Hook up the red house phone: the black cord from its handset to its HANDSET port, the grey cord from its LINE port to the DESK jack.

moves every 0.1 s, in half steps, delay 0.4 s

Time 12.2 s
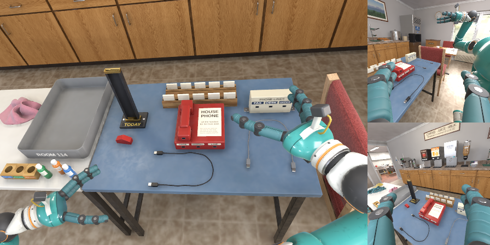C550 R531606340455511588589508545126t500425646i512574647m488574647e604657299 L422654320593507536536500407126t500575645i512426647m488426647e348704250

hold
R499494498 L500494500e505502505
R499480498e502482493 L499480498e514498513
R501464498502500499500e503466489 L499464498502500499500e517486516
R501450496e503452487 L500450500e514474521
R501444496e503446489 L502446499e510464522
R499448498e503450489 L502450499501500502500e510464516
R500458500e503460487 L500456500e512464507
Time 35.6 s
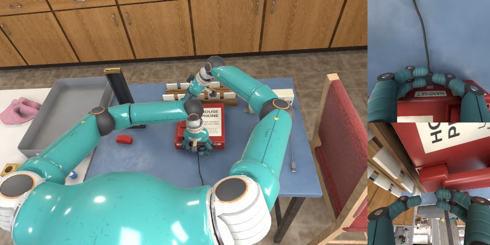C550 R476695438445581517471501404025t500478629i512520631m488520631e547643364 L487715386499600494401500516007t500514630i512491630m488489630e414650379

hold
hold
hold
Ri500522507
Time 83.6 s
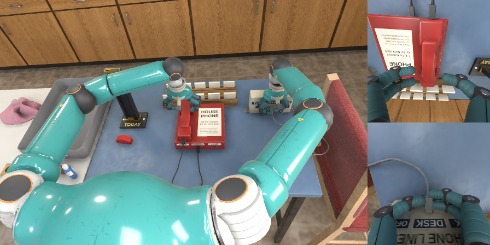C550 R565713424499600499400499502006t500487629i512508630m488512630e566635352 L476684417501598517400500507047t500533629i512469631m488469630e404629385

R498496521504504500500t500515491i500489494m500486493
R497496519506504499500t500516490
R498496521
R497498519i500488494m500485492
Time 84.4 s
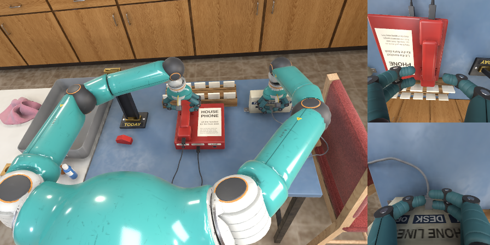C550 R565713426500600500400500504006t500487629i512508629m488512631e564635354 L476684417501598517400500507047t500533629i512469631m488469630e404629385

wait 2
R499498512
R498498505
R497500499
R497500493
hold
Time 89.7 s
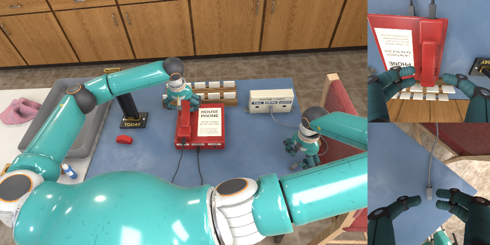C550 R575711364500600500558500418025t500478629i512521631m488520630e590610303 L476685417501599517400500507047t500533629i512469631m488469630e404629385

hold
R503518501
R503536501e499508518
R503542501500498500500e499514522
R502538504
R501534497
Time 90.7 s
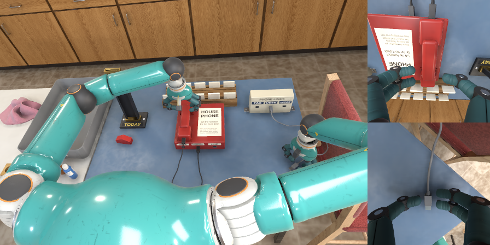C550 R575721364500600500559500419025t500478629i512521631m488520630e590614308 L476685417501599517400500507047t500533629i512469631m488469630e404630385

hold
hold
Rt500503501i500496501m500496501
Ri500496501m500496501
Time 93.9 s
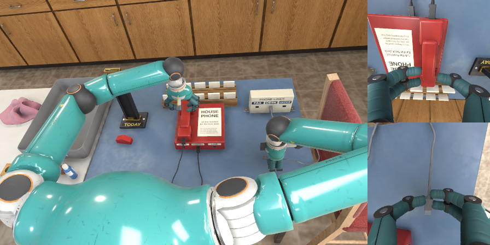C550 R548706366509598517486518403007t500487628i512510630m488512630e589613309 L476685417501599517400500507026t500523629i512480631m488479630e404629385

R422508507494564516500 L555516539514540492500
R422512507494564516500 L571516549517552490500
R426520505492564512500 L575518554519556489500
R427526503490564511500 L577522553524554489500e551512486
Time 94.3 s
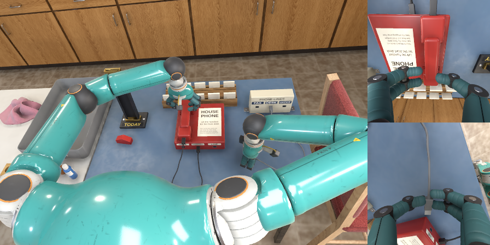C550 R531706368505599514441514420007t500487628i512510630m488512630e586619322 L480686420505598519401502517024t500521630i512480631m488480631e406630384

R428532500489564509500 L565536547523544492500
R433536502490562507500 L551550536517534494500
R447530518492550506500e460540547 L532564523509520496500
R467518533495534502500 L514562511505506498500
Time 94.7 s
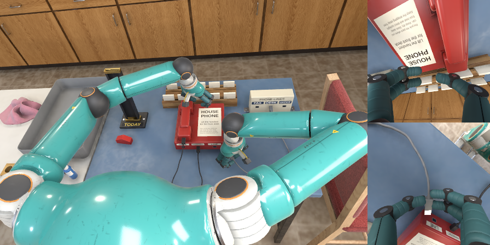C550 R516709369501600508413505451007t500487628i512510630m488512630e582626332 L494689430519595526413504550024t500521630i512480631m488480631e414632383

R484508527496518502500 L504548505
R496504515 L501530502
R501500508 L500522500
L500522500
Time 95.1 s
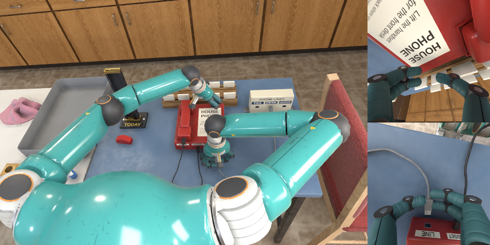C550 R503716372499600501400499492007t500487628i512510630m488512630e571638346 L504702437528591531426500567024t500521630i512480631m488480631e425640378

L498520501i500498502
R502502504 Li500497504
L495518502i500496505
R501500502 Li500495506
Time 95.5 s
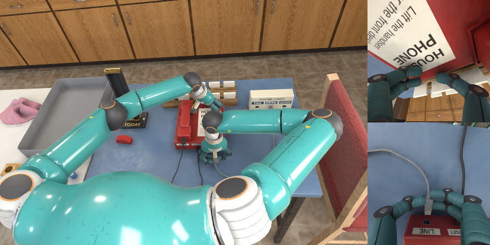C550 R502716374499600500400499494007t500487628i512510630m488512630e570638347 L504705437529590532426500567023t500521630i512482627m488480631e427642376

hold
Li500494507
Li500493508
hold
Li500492509
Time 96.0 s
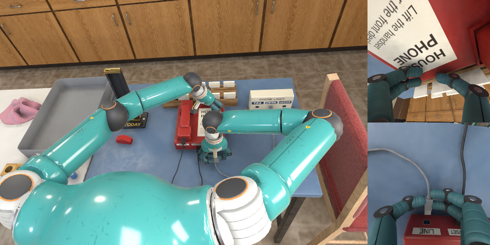C550 R502716374499600500400499494007t500487628i512510630m488512630e570638347 L504706437529590531426501567023t500521630i512482627m488480631e427642376

R502500504
Li500491509
hold
L496520502i500490509
Li500489509
R501500508 L496522502
R503500516501500502500 L496524502i500488510
R503500521501498502500 Li500487510
R503500521
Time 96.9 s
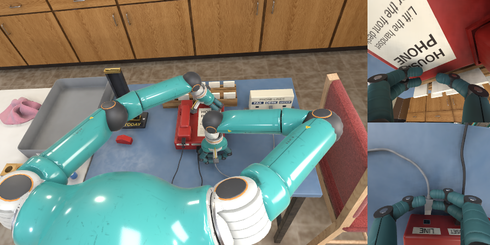C550 R503716374499600501400499494007t500487628i512510630m488512630e570638347 L504705437529591531426501567023t500521630i512482629m488480631e427642376

R502500519 Li500486510
R501500517
R500500515 Li500485510
R501500513
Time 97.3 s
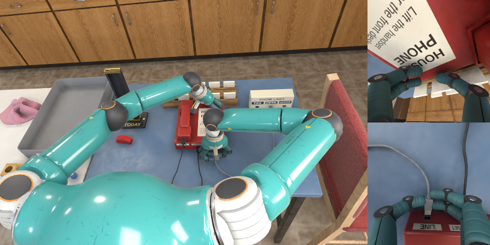C550 R503716378498600501400498493007t500487628i512510630m488512630e570638347 L504705437529590531426501567023t500521630i512482629m488480631e427642377

R502500510 Li500484510
R502500510
Li500483510
hold
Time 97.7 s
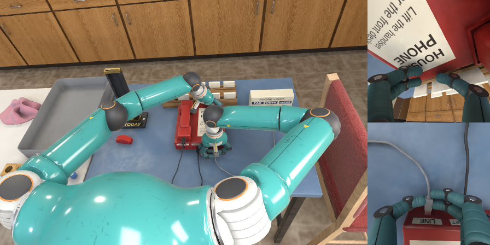C550 R503716380498600501400498493007t500487628i512510630m488512630e569638348 L504705437529590531426501567024t500521630i512481629m488480631e427642377

Li500483510
Li500483510
hold
Li500482510
hold
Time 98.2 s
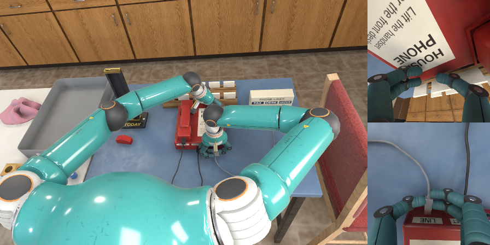C550 R503716380498600501400498493007t500487628i512510630m488511630e569638348 L504705437529590531426500567024t500521630i512481630m488480631e427642377

R501500513t500513492i500489494m500488494
R503500521t500514491i500488493m500487493
R503500527t500515491
R503500531
R503498531503500501500 Li500482510
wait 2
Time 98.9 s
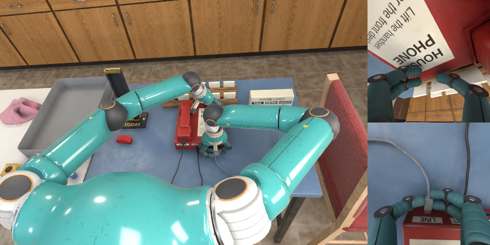C550 R503716381498600500400498493006t500487628i512510630m488511630e569639349 L504705437529590531426500567024t500521630i512480630m488480631e427642377

hold
R502498514 Li500482509
R501498508
R501500502
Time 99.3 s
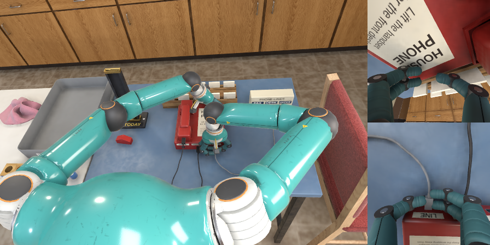C550 R503716383498600501400498493006t500488628i512510630m488511630e568639349 L504705437529590532426500567024t500521630i512480630m488480631e427642377

R499500498 Li500482510
R499500498
R499500498
Li500482509
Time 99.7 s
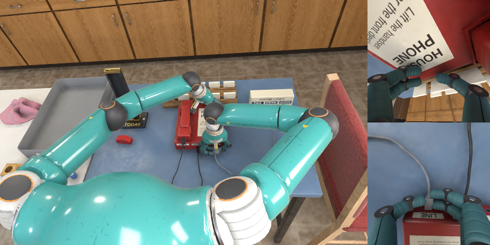C550 R503716383498600501400498493006t500488629i512510630m488511631e569639349 L504705437529590531426500567025t500521630i512480630m488480631e426642377

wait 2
Rt500513492i500489494m500489493
Rt500505497i500497498m500496497
R501500497t500495501i500507500m500505499
Rt500491502i500510501m500509500
Rt500491502i500510501m500509500
Rt500494500
Rt500498499i500502500m500502500
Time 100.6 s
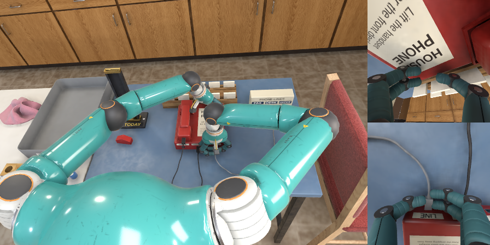C550 R503716383498600501400498493007t500487629i512510630m488512631e569639348 L504705437529591531426501567025t500521630i512479630m488480631e426642377

Rt500500499 Li500483510
Rt500501500
hold
hold
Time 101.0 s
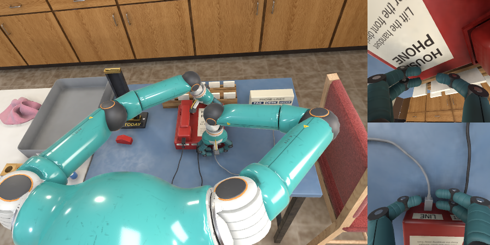C550 R503716382498600501400498493025t500478630i512520631m488521631e569639348 L504705437529591531426501567025t500521630i512479630m488480631e426642377

hold
hold
R502504504
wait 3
R502482495 L502504499
R501462487e507472497 L502478499
R502450484 L504446498i500485507
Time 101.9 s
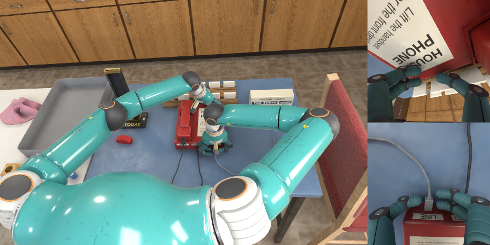C550 R503716382498600501400498493024t500479630i512520631m488520631e569639348 L504705437529591531426501567025t500521630i512479630m488480631e426642377

R504448480500502500500 L499418498i500498500
R519442483506508499500 L487406491i500510496e467446519
R536436488512512497500 L475406478i500513495e450444525
R549430491514516498500 L454426462500498500500i500512494
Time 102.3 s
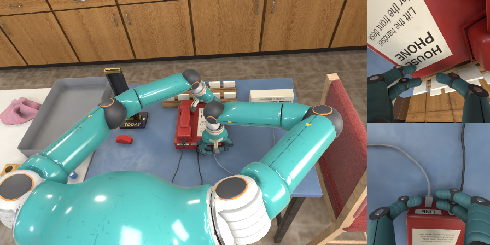C550 R504710380498600502400498493024t500479630i512520631m488520631e571634347 L504699437528591531426500567032t500521630i512464639m488480631e425639378

R554428489516518497500 L434446446500496500500i500508495
R555428490518518496500 L424458438501496502500i500504496
R553432491517516499500 L422462434501496502500
R545446493513512501500 L422464434500496500500
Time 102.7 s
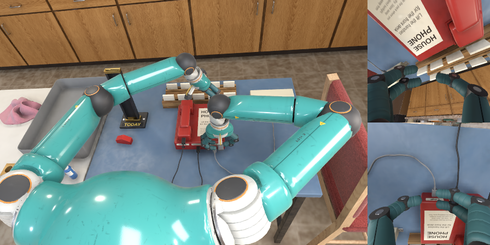C550 R511695378499600510400499502024t500479630i512520631m488520631e577625339 L499680432528590532425500566027t500521630i512476634m488480631e414628383

R531462495511510500500 L423464436500496500500
R514482498 L438472449
L457482467498498501500
L479494483498498501500
